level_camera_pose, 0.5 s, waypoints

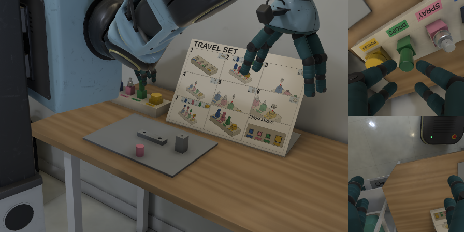R 200 212 673, 0 100 0, -69 0 73, 112, tips 19 -66 131, 19 66 131, -19 66 131, -19 -66 131. L -72 481 1402, 26 96 13, -42 0 91, 25, tips 18 21 131, 19 -20 131, -19 -21 131, -19 21 131. Base. Camera 1350, 2 41 91, 100 -6 0
R550553418500600500431500573112t500500500i500500500m500500500r500500500 L482620601526596513458500591025t500500500i500500500m500500500r500500500 B500500500

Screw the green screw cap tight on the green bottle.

L482621601525596516446500584022t500499500i500501500m500508500r500494500 B500499500
